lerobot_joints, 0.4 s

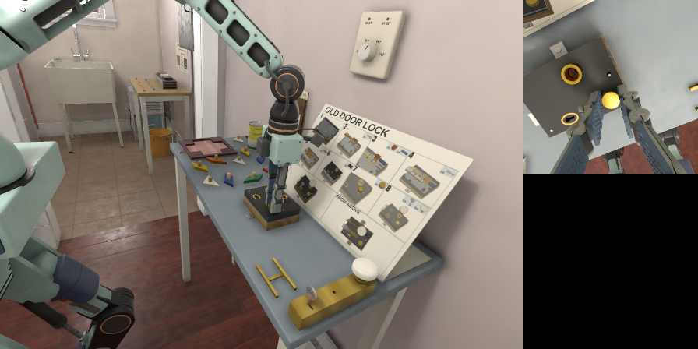R joints -32 50 -44 96 43 52 152, 556 11 69, 0 0 -100, -3 -100 0, 21. Torso joints 347. Base. Camera 308 -491 429, 34 82 -46, 94 -34 9
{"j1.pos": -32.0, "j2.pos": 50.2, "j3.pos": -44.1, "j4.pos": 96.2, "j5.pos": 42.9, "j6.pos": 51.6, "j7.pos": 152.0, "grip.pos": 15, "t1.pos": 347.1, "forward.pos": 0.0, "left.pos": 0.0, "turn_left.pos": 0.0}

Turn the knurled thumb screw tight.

{"j1.pos": -30.2, "j2.pos": 48.9, "j3.pos": -41.3, "j4.pos": 96.2, "j5.pos": 40.4, "j6.pos": 50.4, "j7.pos": 141.4, "grip.pos": 23, "t1.pos": 347.1, "forward.pos": 0.0, "left.pos": 0.0, "turn_left.pos": 0.0}
